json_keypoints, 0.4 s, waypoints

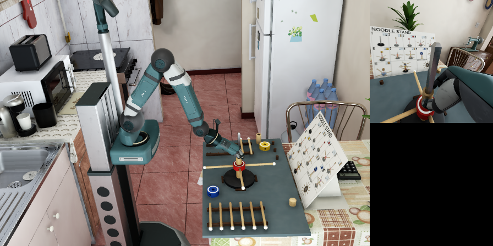R 546 -3 158, 34 41 -85, 77 -64 1, 12, tips 15 29 124, 15 66 125, 7 45 62. Base. Camera 531 -1474 1192, -13 86 -50, 99 11 -8
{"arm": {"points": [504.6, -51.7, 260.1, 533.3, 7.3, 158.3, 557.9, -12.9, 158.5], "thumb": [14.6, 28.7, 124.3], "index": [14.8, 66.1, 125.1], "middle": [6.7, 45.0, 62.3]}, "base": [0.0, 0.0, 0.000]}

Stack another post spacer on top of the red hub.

{"arm": {"points": [505.3, -51.5, 256.4, 537.9, 3.6, 154.4, 553.4, -9.1, 154.5], "thumb": [15.7, 33.8, 123.3], "index": [15.8, 60.2, 124.1], "middle": [6.7, 45.0, 62.2]}, "base": [0.0, 0.0, -0.001]}
